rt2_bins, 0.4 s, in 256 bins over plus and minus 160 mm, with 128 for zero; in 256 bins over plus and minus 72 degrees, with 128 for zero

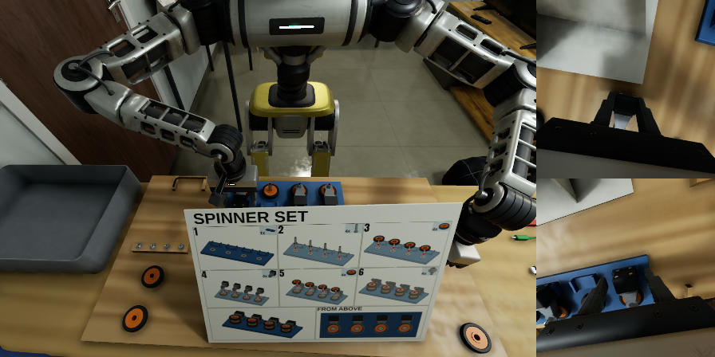R 352 -141 52, 0 0 -100, 1 -100 0, 64. L 475 275 36, 1 -29 -96, -100 0 -1, 35. Base. Camera 701 -24 593, -62 -6 -78, -5 100 -4

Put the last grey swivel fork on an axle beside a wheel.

0 128 128 129 128 128 128 107 124 129 134 128 126 123 255 128 128 128
